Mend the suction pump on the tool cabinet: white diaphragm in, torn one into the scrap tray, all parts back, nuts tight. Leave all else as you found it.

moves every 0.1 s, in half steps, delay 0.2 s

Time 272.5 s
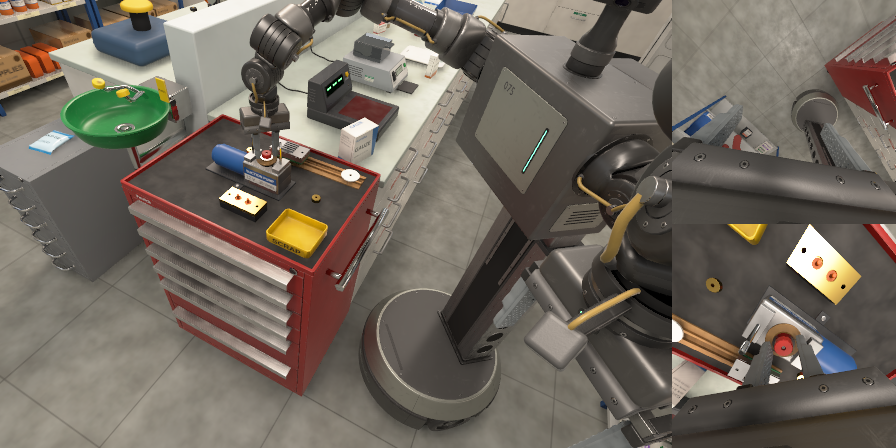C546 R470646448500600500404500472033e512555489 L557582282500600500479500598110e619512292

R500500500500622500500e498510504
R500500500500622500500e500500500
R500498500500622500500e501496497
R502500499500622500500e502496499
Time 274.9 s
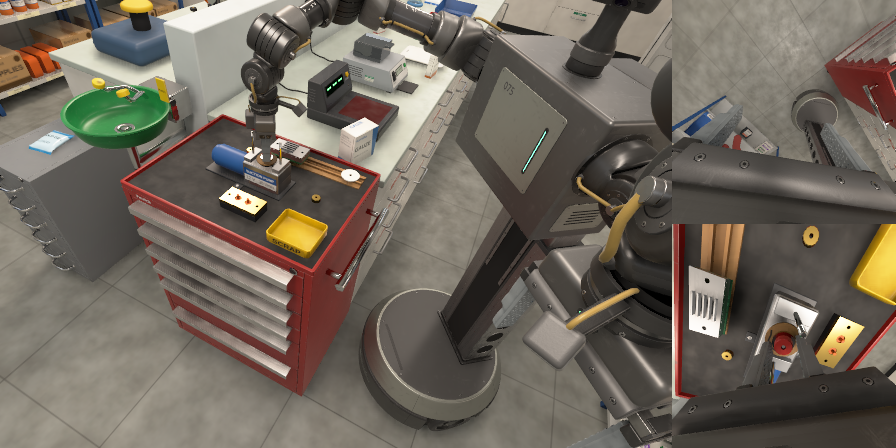C546 R470646448500600500515500401033e511559490 L556582282500600500479500598110e619512292

R500498500500500500466
hold
hold
hold
R502500499500480500500
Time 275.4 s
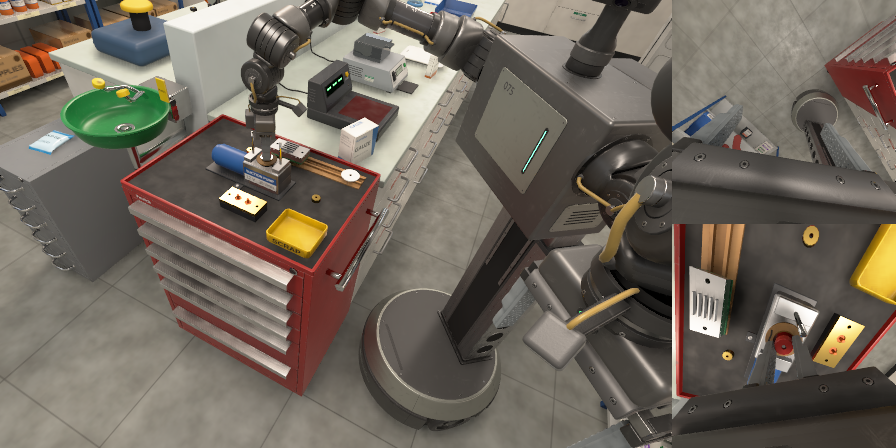C546 R470646448500600500515500401023e511559490 L556582282500600500479500598110e619512292

R502500499500436500500
R502500499499398498500
R502500499499382498500e508472490
R500500500500380500500e505480494
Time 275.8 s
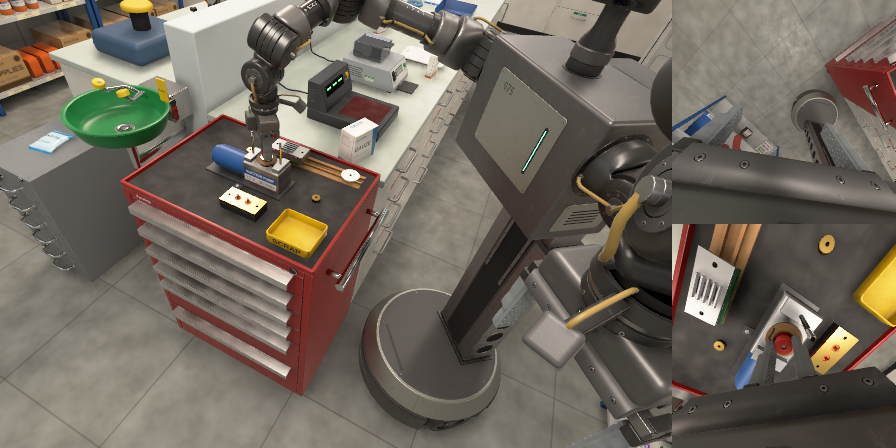C546 R470646448500600500543500410023e511559490 L556582282500600500479500598110e619512292

R500500500500376500500
R500500500500380500500e501498502
R500500500500378500500
R500500500499378498500e499504503
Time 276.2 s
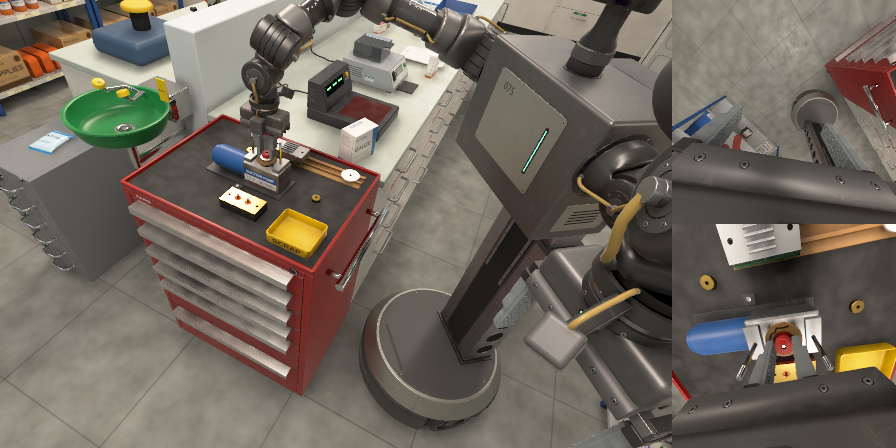C546 R470646448500600500597500474023e512555488 L556582282500600500479500598110e619512292

R500500500500378500500e498506504
R498500501500378500500
R498500501500376500500e500500500
R498500501500378500500e498506501
